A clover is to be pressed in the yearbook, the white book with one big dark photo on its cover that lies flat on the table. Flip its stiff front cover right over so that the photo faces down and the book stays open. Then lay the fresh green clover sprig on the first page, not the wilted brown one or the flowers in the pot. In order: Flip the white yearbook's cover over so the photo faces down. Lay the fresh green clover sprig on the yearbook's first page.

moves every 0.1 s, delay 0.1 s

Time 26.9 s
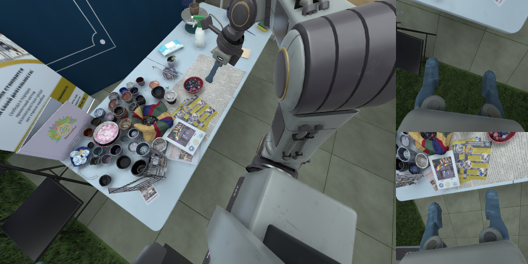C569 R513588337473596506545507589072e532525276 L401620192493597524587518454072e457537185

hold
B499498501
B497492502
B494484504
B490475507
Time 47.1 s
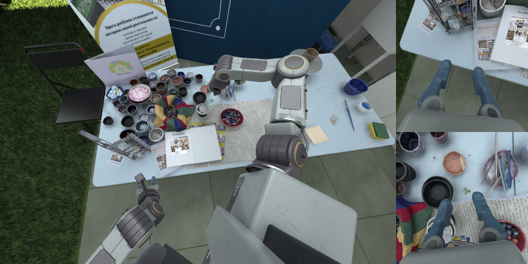C569 R516654376496589546596492525033e567583335 L442648256461574554592534521034e430580189

R503515506483512501500
R503515506482513502500
R502514505482513502500
R502514504482513502500
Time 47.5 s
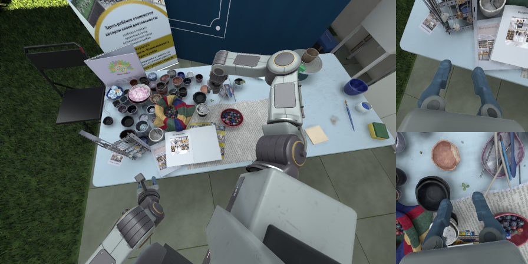C569 R517658378499595530599496514033e560580336 L442648256460574554592534521034e430580189

R502515503483513501500
R501516503484512501500
R501522503489508501500
R501528504
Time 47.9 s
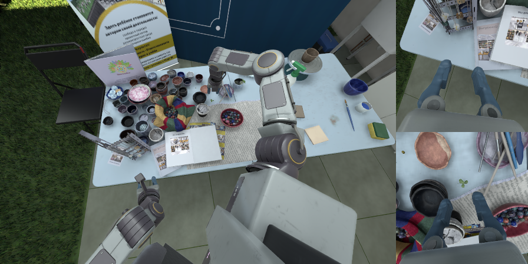C569 R518664379501600507600499496033e550582337 L442648256460574554592534521034e430580189

R501532502
R501530501
R500523500
R500517501
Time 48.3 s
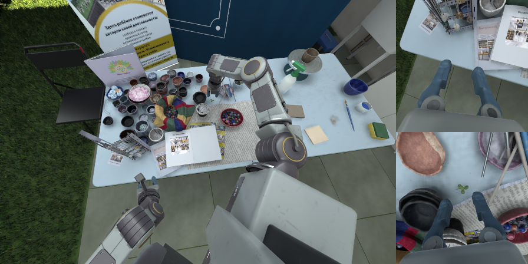C569 R518674380500600501600500493033e544588337 L442648256461574554592534521034e430580189

R500509500
hold
R500501500
hold
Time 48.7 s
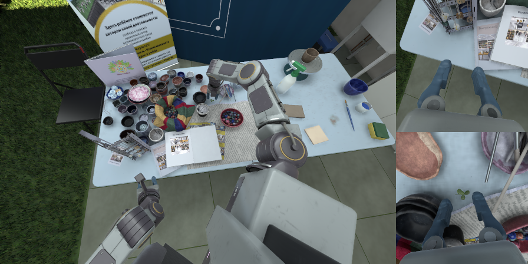C569 R518679380500600502600500493033e543590337 L442648256461574554592534521034e430580189

hold
R500502500500501500497
R500504500500502500500
R500508500500503500500
R500511500500504500500
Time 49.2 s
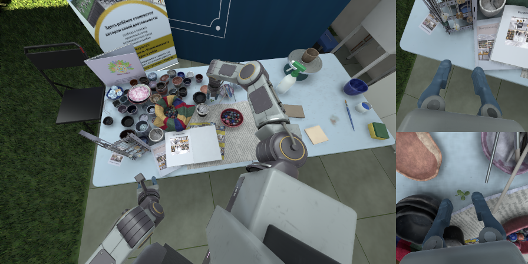C569 R518679380500600502600500492030e542591337 L442648256461574554592534521034e430580189

R500514499500506500500
R500515499500506500500
R500513499500505500500
R499508500
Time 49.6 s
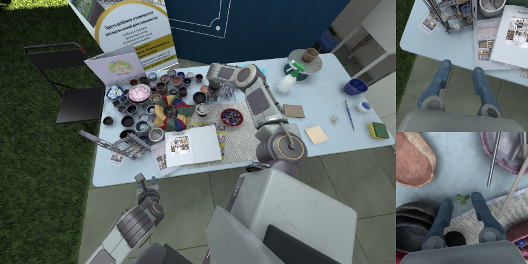C569 R518684380500600502599500486030e541594337 L442648256461574554592534521034e430580189

hold
R499503501
R499503501500500500490
R499503501500500500490
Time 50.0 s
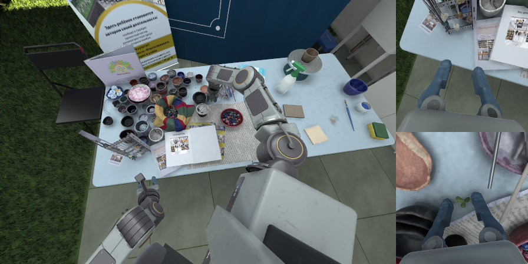C569 R518685380500600501599500484030e540595336 L442648256461574554592534521034e430580189

R499503501500500500490
hold
R500503500501500500497
R500503499501500500497
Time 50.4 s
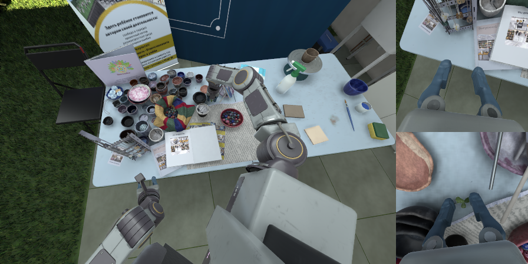C569 R518685380500600501599500484024e539595336 L442648256461574554592534521034e430580188

hold
hold
R500503499500500500496
R500503499500500500490
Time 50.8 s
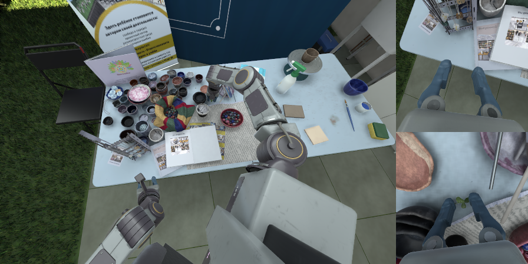C569 R518685380500600502599500484022e540595336 L442648256461574554592534521034e430580188

R500503499500500500510
hold
hold
R500503499500500500505
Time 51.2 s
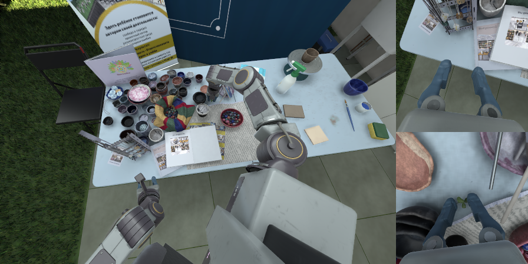C569 R518685380500600502599500484018e540595336 L442648256461574554592534521034e430580188

hold
hold
R498503499500500500493
hold
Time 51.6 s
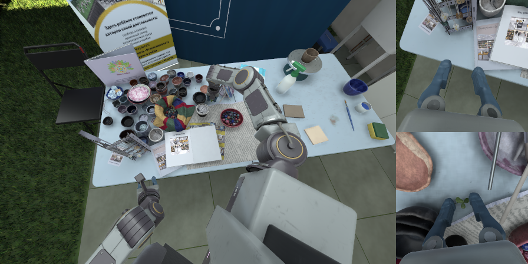C569 R518685380501600502599500484022e540595336 L442648256461574554592534521034e430580188

hold
hold
hold
R500500499500500500503
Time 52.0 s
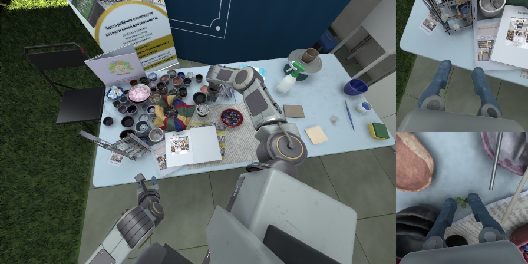C569 R518685380500600502599500484020e540595336 L442648256461574554592534521034e430580188

hold
hold
hold
hold
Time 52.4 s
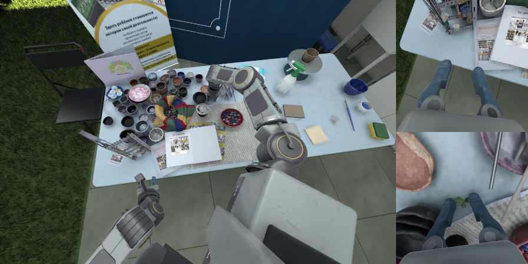C569 R518685380500600502599500484023e540595336 L442648256461574554592534521034e430580188

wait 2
R500499500
R500497500
R500495500
R500492500
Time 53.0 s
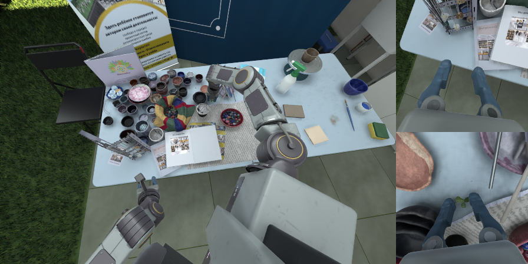C569 R518685380500600502599500484023e540595337 L442648256461574554592534521034e430580189

R500489500
R500489500
R500490500
R500493499
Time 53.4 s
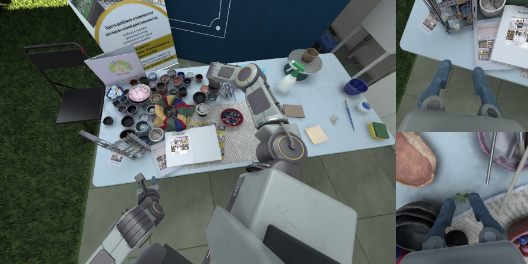C569 R518681380500600502599500483023e541592337 L442648256461574554592534521034e430580188

hold
R500499500
hold
hold
R500502501500499500506
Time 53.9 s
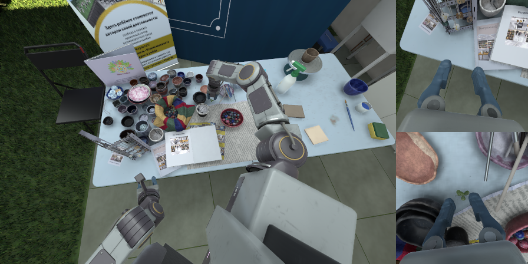C569 R518680380500600502599500484023e542591337 L442648256461574554592534521034e430580188

R500504501500498500500
R499508501
R499510500500498500500
R500511500
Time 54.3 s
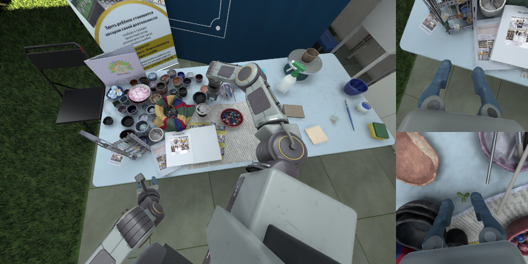C569 R518681380500600502599500485029e541592337 L442648256461574554592534521034e430580189

R500510500
R500508500
R500506500
hold
